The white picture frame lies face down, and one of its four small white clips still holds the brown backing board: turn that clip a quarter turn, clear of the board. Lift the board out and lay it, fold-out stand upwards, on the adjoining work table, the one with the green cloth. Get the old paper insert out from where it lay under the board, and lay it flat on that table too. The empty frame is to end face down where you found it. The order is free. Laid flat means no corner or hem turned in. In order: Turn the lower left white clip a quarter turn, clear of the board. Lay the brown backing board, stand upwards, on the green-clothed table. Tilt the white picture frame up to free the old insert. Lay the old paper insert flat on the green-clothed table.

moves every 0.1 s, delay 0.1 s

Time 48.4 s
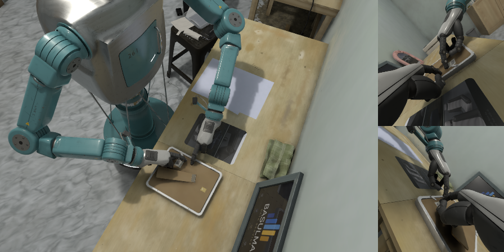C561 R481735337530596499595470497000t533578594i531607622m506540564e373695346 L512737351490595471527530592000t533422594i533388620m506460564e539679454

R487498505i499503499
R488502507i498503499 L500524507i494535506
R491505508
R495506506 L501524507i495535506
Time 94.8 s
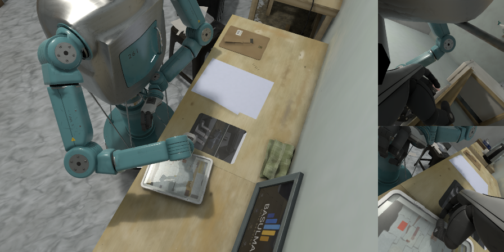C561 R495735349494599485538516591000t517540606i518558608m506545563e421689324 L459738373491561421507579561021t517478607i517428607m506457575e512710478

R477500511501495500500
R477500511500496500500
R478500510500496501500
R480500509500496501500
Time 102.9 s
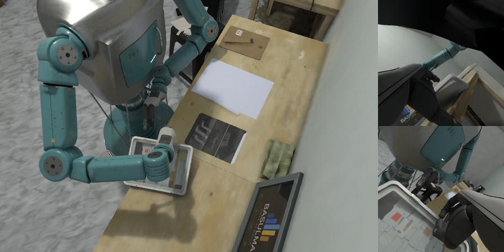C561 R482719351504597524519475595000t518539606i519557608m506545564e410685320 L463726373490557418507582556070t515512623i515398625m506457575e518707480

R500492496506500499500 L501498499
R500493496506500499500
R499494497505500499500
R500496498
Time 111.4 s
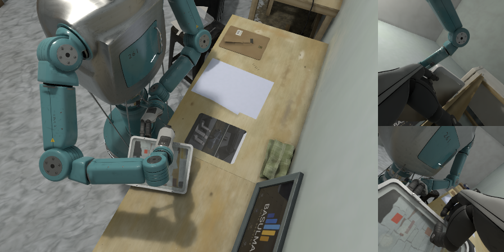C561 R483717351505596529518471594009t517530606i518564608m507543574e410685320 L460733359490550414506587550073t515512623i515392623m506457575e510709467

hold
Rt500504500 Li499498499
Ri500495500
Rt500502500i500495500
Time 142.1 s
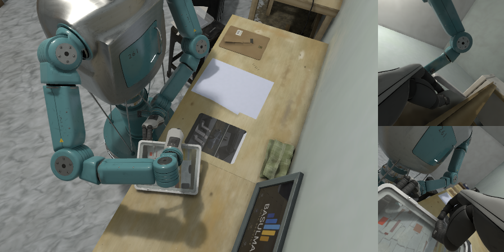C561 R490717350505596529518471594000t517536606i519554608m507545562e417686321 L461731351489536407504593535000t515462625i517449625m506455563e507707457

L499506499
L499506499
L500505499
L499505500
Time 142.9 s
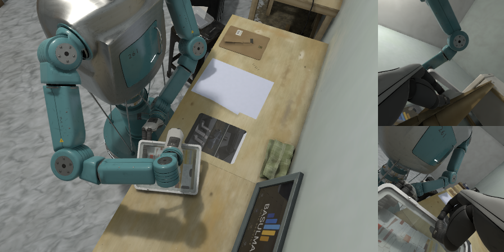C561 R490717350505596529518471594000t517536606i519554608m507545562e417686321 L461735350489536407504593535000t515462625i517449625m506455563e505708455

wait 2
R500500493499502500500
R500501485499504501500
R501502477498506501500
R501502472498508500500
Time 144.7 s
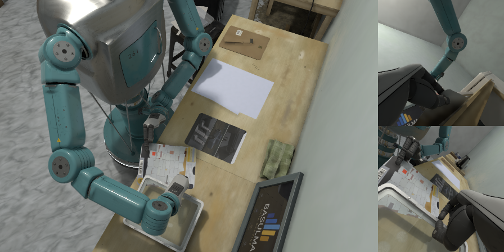C561 R494725309506599508551490586000t518536606i519554608m507545562e421679316 L465723350490543410504590543000t515462625i517449625m506455563e513706461

L524463502505500499500e524490511
L528463504505500499500e529484508
L531463504505500499500
L532465504505500500500
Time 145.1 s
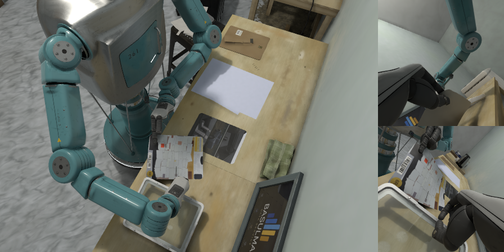C561 R494725308506600508551490586000t518536606i519554608m507545562e421679316 L476708351491550414506587549000t515462625i517449625m506455563e526699464

L534467505505500500500
L536469507505499500500
L538472510505497500500
L540476513504496500500
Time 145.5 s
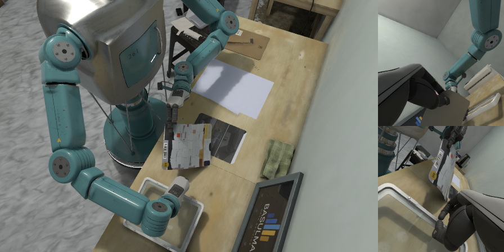C561 R494725308506600508551490586000t518536606i519554608m507545562e421679316 L491694354491556418506583556000t515462625i517449625m506455563e541684467

L542480517502494500500
L545484521501492500500
L546488524501490500500
R501500501 L546491525500490500500
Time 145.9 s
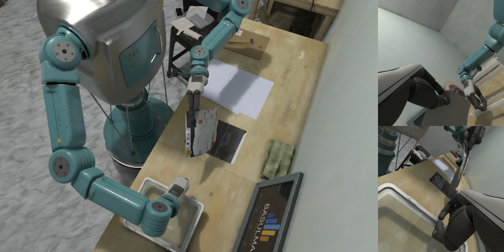C561 R494725308506599508551490586000t518536606i519554608m507545562e421679316 L509686362499559419500581559000t515462625i517449625m506455563e548674480

R503501505498500501500 L546492525500490500500
R506503510497501501500 L546492525500489500500
R509505513496501502500 L547492525500489500500
R510507514496500502500 L546493525500490500500
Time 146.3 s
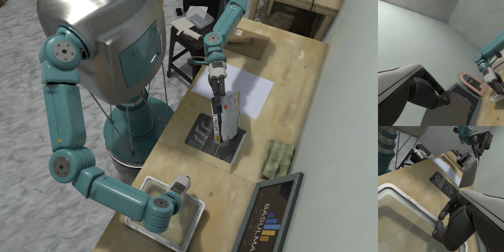C561 R495726311505600505551493586000t517536606i519554608m507545562e421680317 L530682373512559420491581558000t515462625i517449625m506455563e549668495

R510506515496500502500 L546493526500489499500
R510506515496501502500 L545493527500489499500
R510506515496501502500 L544494529500489500500
R510506515496500502500 L543496531500488500500
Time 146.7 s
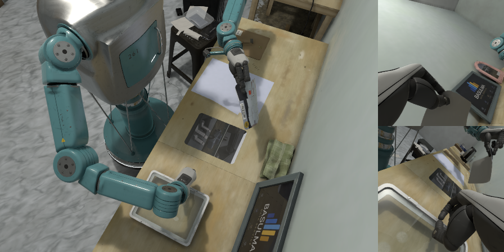C561 R500729317502600499552500585000t517536606i519554608m507545562e423681318 L550679384524559423483581556000t515462625i517449625m506455563e547663508

R509506514496500501500 L542497532500487500500
R508504512496500501500 L540498534500487500500
R504503507 L538499536500487500500
L537500538500487500500
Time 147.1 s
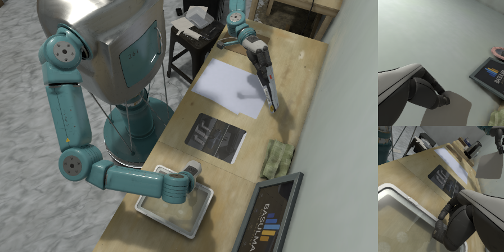C561 R503731322499600493552506585000t517536606i519554608m507545562e426683320 L568678399538559429472581552000t515462625i517449625m506455563e543659519

L536502539500486500500
L534503540500486500500
L531504541500486500500
L530505543500486500500
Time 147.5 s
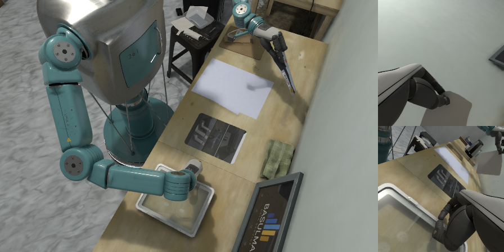C561 R503731323499600493552506585000t517536606i519554608m507545562e426683320 L583679416551559437462581545000t515462625i517449625m506455563e538655529

L529506544500485500500
L528507544500485499500
L527507544501485500500
L527507544501485500500
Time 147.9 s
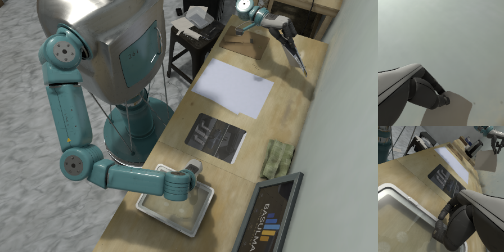C561 R503731323499600493552506585000t517536606i519554608m507545562e426683320 L596681435563559450454581536000t515462625i517449625m506455563e533651535

L526506541500486500500
Rt501510493i501493496 L523505537500488500500
L517504528500491500500
L512503519500494500500
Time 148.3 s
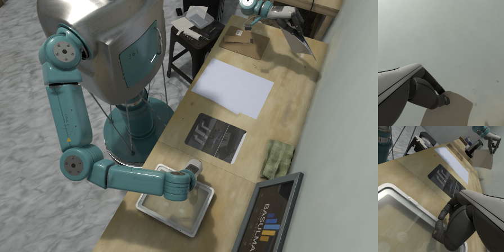C561 R503731323499600493552506585000t517536606i519554608m507545562e426683320 L607684453572559463448581527000t515462625i517449625m506455563e530648538

L506502509
L502501503500498500500
hold
hold
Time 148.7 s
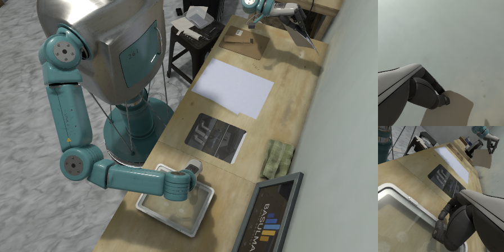C561 R503731323499600493552506585000t517536606i519554608m507545562e426683320 L609685456573559466447581525000t515462625i517449625m506455563e530648538

hold
hold
hold
hold
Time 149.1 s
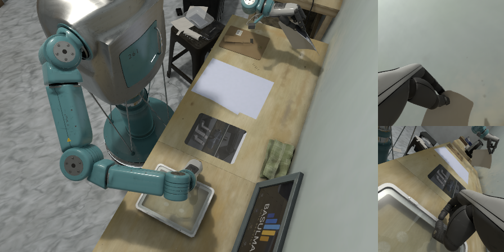C561 R503731323499600493552506585000t517536606i519554608m507545562e426683320 L609685456573559466446581525000t515462625i517449625m506455563e530648538

hold
hold
R501501500499500500500 L500506498501500501500
R501503500498500501500 L499513496501500502500
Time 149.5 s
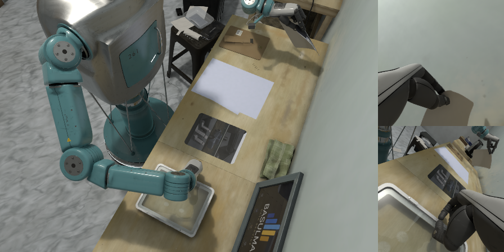C561 R503731323499600493552506585000t517536606i519554608m507545562e426683320 L609685456573559466446581525000t515462625i517449625m506455563e530648538

R501504501497500501500 L498522495502500503500
R500504501497500501500 L498529493502500505500
R500504501498499501500 L497532492502500505500
R500504500498499501500 L497533491503500506500
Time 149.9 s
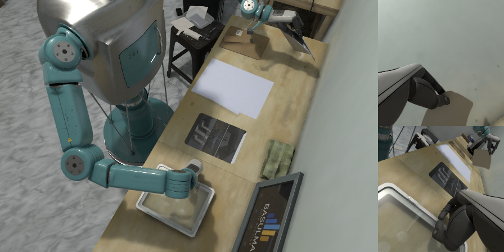C561 R503733323498599490552510585000t517536606i519554608m507545562e426683320 L608695453570564467442577527000t515462625i517449625m506455563e532653535

R500503500497500501500 L498533491503500506500
R500503501497500502500 L498532492503500506500
R500504501 L498530493503500505500
R501503500498499501500 L498527494502500505500
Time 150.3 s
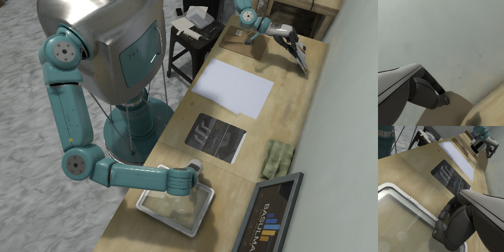C561 R503735323496599486551514585000t517536606i519554608m507545562e427683320 L607709450564571470436571530000t515462625i517449625m506455563e535659530

R500502500 L498524495502500506500
L499522496503500506500
L499521496503500506500
L499521496503500506500e505504491
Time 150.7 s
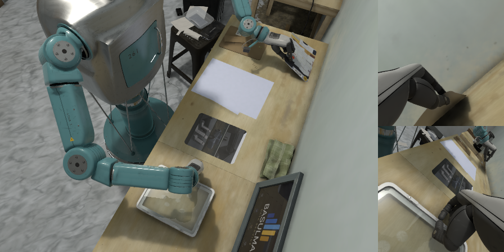C561 R504735323496599485550515585000t518536606i519554608m507545562e427683321 L606720448558577473431564532000t515462625i517449625m506455563e536663527

L500519496503500506500
L500514497502500505500
L500508499
L500503499
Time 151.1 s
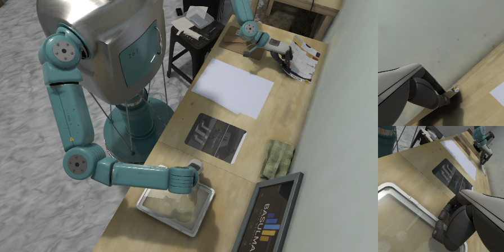C561 R504735323496599485550515585000t518536606i519554608m507545562e427683321 L606727447552582476426558535000t515462625i517449625m506455563e538664524

hold
hold
Rt501508495i501495497 L496500502
Rt500503498i500498499 L491502504
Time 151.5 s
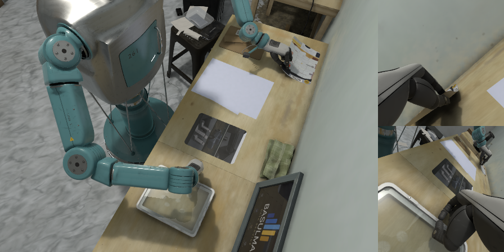C561 R504735323496599485550515585000t518536606i519554608m507545562e427683321 L605727447552582476426557535000t515462625i517449625m506455563e538664524

Rt500499500i500501500 L489503505
Rt500498500 L490503505
Rt500497500i500502500 L494501503t502486495i502511495m500500503
Rt500496501i499503500 Lt501499498i500496499m500502507
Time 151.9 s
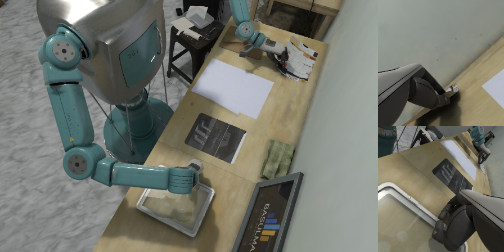C561 R503735323496599485550516585001t517534606i519555608m507545562e427683321 L601728449552582475426557535000t515462625i517449625m506455563e536664526

Rt500494502i499508500m500499503 Lt501508499i499487500m500500508
Rt500496500i499508500m500498507 Lt501511499i499486500m500500509
Rt500499500m500499508 Lt500511500i498487500m500500506
Rm500499507 Lt500505500i499495500
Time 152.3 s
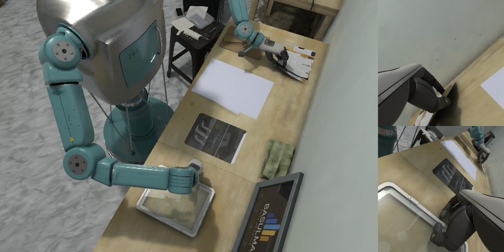C561 R503735323496599485550516585008t517529607i518562608m507544567e427683321 L601728449552582476426557535007t515469624i516438625m506456572e536664526

Rm500500505
Rm500500504
Li500501500
hold
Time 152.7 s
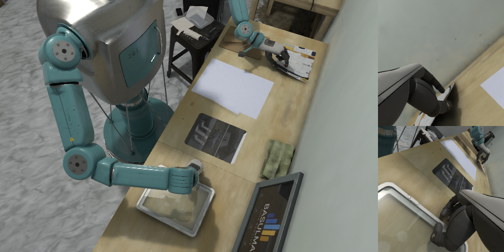C561 R503735323496599485550516585008t517531607i518563608m507543574e427683321 L601728449552582476426557535011t515472624i515435625m506457575e536664526

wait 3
R500499500 L499501501t500503500i500497500
R500494500 L495501503
R500488500 L489501506
R500482500 L485501507
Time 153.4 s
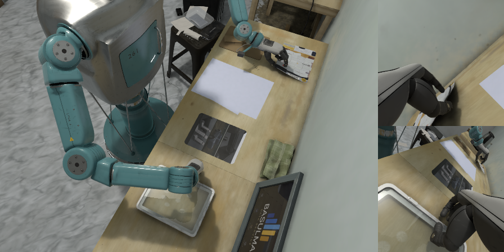C561 R503733323496599485550516585008t517531607i518563608m507544574e427682320 L599729450552582476426557534015t515474624i515433625m506457575e536663528

R500478500t500497500i500503500 L483501508
R499477499t499492500i499508500 L480498509
R496476497t499487501i498513499 L478492510
R491472494t498487505i498516506e492487490 L480479509
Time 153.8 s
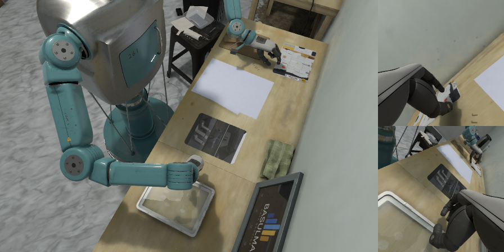C561 R503723322496599484550516585018t517524607i517570608m507544574e427679318 L590727454552582476426557534015t515475624i515432625m506457575e533660532

R487468491t497485512i498518514 L485467507t500503500i500496500
R485467490t499484516i499518517 L488456506t500509500i500491500
R484466489t500479513i500517511 L489451505t500514500i500486500
R484466489t502481506i501512504 L491451504t500518500i500483500
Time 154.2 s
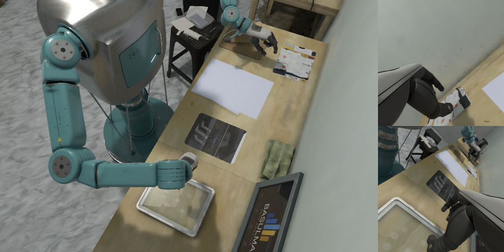C561 R497709318496599484550516585051t515503623i515595625m507544574e422673314 L585710457552582476426557534026t515482624i515425625m506457575e528649539

R486469490t501486501i501508500 L492457504t500519500i500482500
R490477493t500492499i500507498 L495469503t500519500i500481500
R493485496t499495499 L497481502t500517499i500486500
R496492497e497497499 L499489500t500513499i500490499e498491502
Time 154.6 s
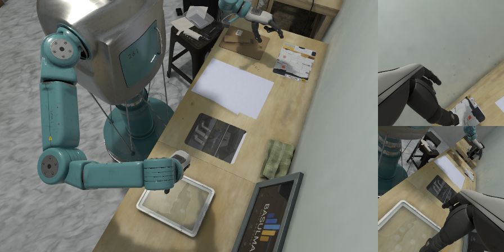C561 R492699315496599484550515585069t516489624i515603625m507544574e419669311 L582696458552582476426557535060t515504624i515401625m506457575e524641543

R498496499e499497499 L499495499t500508499i500493499
R500499500 L499499500
hold
hold
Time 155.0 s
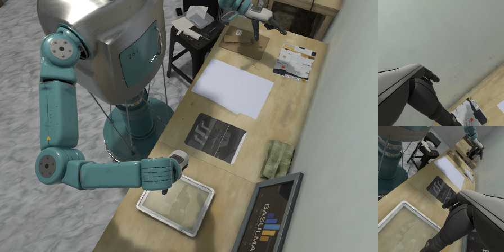C561 R491698315496599485550516585071t515488623i515603625m507544574e419668311 L582695458552582476426557535071t515512623i515396624m506457575e523640543

hold
hold
hold
hold
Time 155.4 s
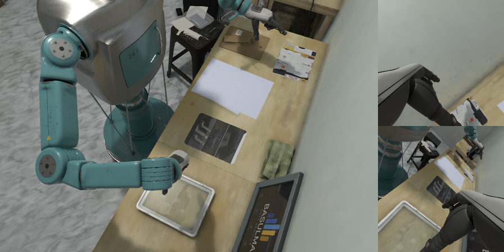C561 R491698315496599485550516585071t515488623i515603625m507544574e419668311 L582695458552582476426557535071t515512623i515396624m506457575e523640543

hold
hold
hold
hold
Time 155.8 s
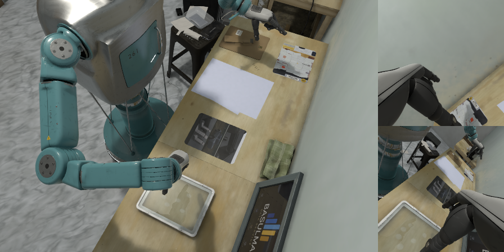C561 R491698315496599485550516585071t515488623i515603625m507544574e419668311 L582695458552582476426557535071t515512623i515396624m506457575e523640543

done
